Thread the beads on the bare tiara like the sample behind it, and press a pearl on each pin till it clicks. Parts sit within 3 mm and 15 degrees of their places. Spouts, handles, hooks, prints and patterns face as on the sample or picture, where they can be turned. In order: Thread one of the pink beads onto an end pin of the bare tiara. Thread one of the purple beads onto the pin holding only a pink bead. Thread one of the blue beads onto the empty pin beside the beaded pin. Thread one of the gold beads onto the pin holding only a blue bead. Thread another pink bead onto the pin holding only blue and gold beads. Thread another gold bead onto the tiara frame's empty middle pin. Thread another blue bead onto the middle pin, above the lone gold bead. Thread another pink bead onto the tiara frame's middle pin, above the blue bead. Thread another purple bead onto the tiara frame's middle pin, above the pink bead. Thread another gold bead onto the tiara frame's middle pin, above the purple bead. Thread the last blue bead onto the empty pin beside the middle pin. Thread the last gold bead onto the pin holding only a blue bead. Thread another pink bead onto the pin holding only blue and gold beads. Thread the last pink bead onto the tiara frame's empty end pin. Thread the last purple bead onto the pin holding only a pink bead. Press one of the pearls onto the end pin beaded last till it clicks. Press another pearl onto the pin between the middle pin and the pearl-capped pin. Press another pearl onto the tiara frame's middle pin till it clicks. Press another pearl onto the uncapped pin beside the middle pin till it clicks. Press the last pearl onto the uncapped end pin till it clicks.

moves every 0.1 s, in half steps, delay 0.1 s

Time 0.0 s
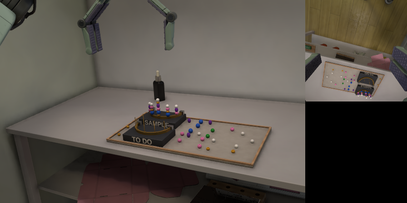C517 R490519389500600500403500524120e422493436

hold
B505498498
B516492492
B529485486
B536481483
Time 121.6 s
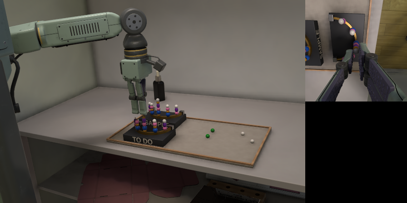C517 R487575475500600500455500411010e400520451

R503510500
hold
R500502500
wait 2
R500504500500500500495
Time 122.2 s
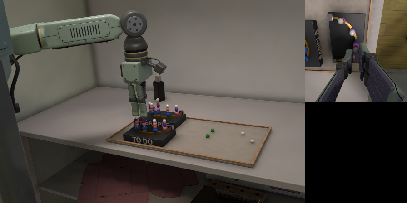C517 R487576475500600500455500411010e400520452

R500506500
R500508500
R500512500
R500516500
R500520500
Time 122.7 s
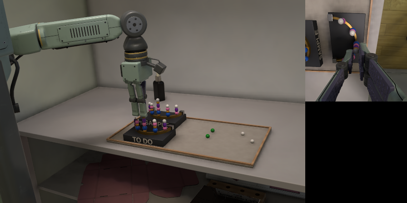C517 R487576475500600500455501411010e400521452

R500520500
hold
hold
R500514500
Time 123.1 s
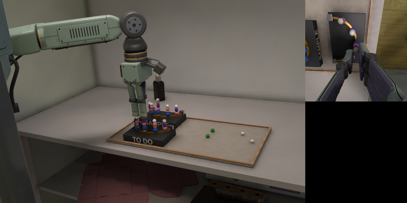C517 R487576475500600500455501411010e400521452

R500508500
R500504500
R500500500
hold
R500498500
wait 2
R500500500
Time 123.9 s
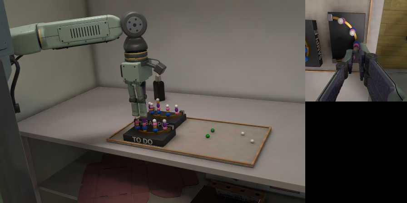C517 R487576475500600500455500411010e400520452

R500502500500500500510
R500502500500500500507
hold
hold
hold
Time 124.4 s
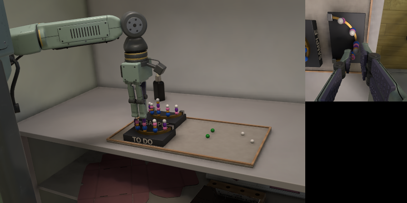C517 R487577475500600500455500411017e400520452

R500488500
R500478500
R503476500
R510482499500502500500
